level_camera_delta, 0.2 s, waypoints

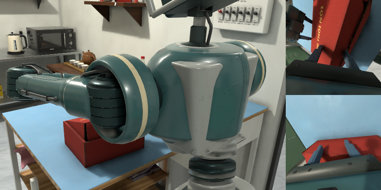R -215 483 1044, -24 95 -18, 77 30 56, 70. L -111 424 890, -35 81 47, 49 59 -65, 67. Base. Camera 570, 1 33 94, 100 -3 0

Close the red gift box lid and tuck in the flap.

R500501499500500500500 L500502500494500496499
